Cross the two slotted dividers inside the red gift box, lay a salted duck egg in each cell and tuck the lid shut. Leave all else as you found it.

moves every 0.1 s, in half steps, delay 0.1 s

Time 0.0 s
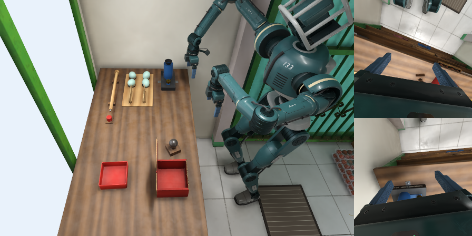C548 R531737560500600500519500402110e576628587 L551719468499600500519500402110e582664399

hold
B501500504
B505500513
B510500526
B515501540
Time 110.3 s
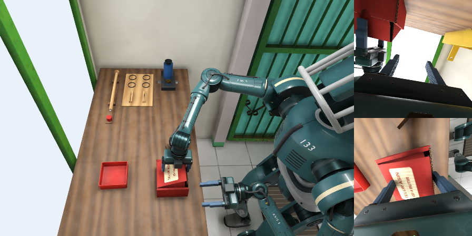C548 R507743392495600500600505503096e541668457 L530726356401512496504500400070e622739295

hold
R506506501
R506494501
R511482501
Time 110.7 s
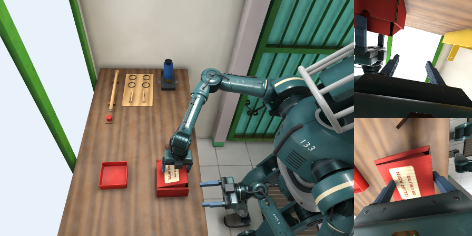C548 R508744392495600500600505504096e541668457 L530726356401512496504500400070e622739295

R525472500
R543470500e506472519
R554472501
R554478501
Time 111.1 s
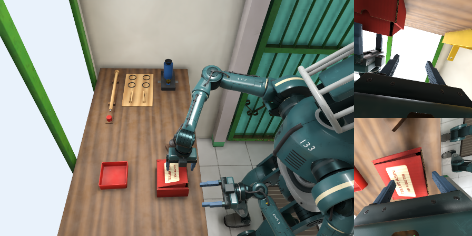C548 R513739392496600500600504504096e542665460 L530726356401512496504500400070e622739295

R545496501
R531516501
R521530502
R513536500
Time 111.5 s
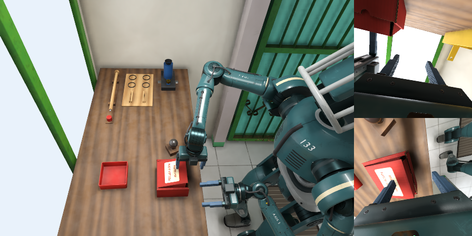C548 R523738392496600500600504503096e543663463 L530726356401512496504500400070e622739295

R509534500
R506532501
R504530500
R504526500
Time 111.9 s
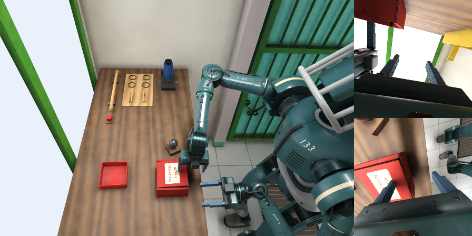C548 R525745393496600500600504504096e542667462 L530726356401512496504500400070e622739295

R502516501
hold
hold
hold
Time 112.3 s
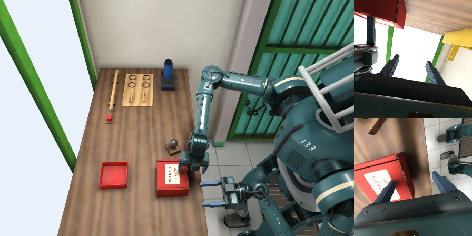C548 R525747393495600500600505503096e542668462 L530726356401512496504500400070e622739295

R502508501
L497500501
hold
hold
L498500499
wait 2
R502488501
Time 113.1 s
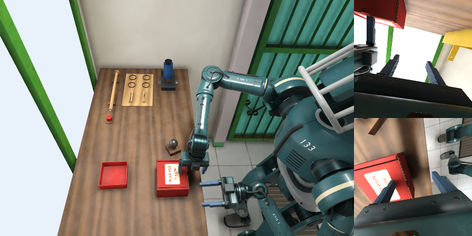C548 R525747393495600500600505503096e542668462 L530726356401512496504500400070e621739296

R502466501e502478505
R498442499e503462504
R499428497
R500422500
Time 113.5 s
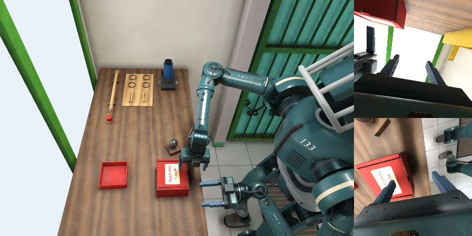C548 R525738393496600500600504504096e542664463 L530726356401512496504500400070e622738295

R500424500
R500454500
R500486500
hold
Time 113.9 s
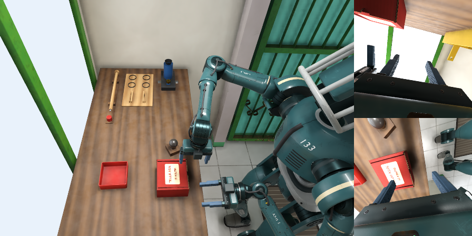C548 R525726393497600500600503504096e544657464 L530726356401512496504500400070e621739296

hold
R500500500
hold
hold
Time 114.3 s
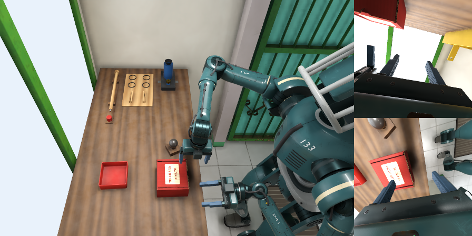C548 R525726393497600500600503504096e544657464 L530726356401512496504500400070e621739296

hold
hold
hold
hold
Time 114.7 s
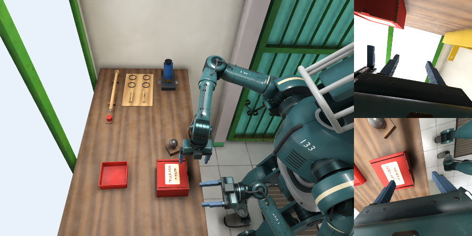C548 R525726393497600500600503504096e544657464 L530726356401512496504500400070e621739296

done
